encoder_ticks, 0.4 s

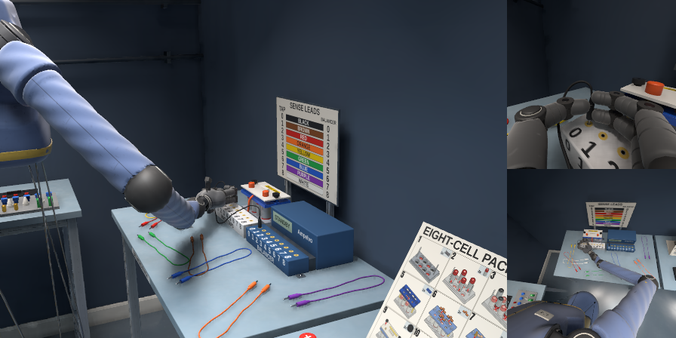R joints 40 42 -90 97 30 -1 141, 787 2 89, 71 71 -6, 71 -71 0, 2, tips 0 -14 159, 15 9 161, -15 12 161. Torso joints 931. Base. Camera 88 -1854 690, 39 89 -25, 91 -41 -2
2508,2521,1024,3157,2388,2034,3649,2,0,-14,159,15,9,161,-15,12,161,931,0,0,2048

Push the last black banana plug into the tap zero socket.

2502,2511,1022,3136,2394,2046,3649,0,0,2,149,15,-4,153,-15,-3,153,930,0,0,2048
